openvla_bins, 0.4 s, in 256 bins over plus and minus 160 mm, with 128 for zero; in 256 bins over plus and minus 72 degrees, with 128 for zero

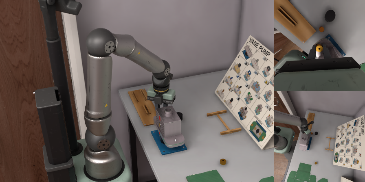R 108 98 1782, 5 84 54, 93 17 -34, 22. Base. Camera 1993, -5 -84 -54

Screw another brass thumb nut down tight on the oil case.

128 128 129 128 128 128 86 128 128 128
